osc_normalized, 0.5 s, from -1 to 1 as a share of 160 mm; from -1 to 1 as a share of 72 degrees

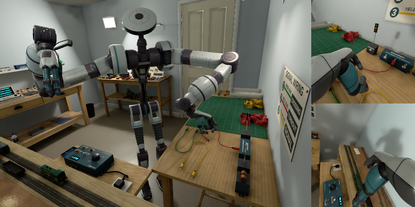R 504 -514 454, 0 0 -100, 100 0 0, 119, tips 21 -14 152, 30 130 154, 6 130 155. L 565 249 52, 55 2 -84, 14 -99 6, 12, tips 24 -35 133, 26 -81 135, 9 -55 92. Base. Camera 1325 -326 616, -89 28 -35, 32 94 -8

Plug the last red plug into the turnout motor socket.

[0.000, 0.000, 0.000, 0.000, 0.000, 0.000, -1.00, 0.000, 0.000, 0.000, 0.000, 0.000, 0.000, 0.000, 0.000, 0.000, -0.256, -0.040, -0.066, 0.023, -0.022, -0.119, 0.80, 0.000, 0.000, 0.000, 0.000, 0.000, 0.000, 0.000, 0.000, 0.000, 0.000, 0.000, 0.000]
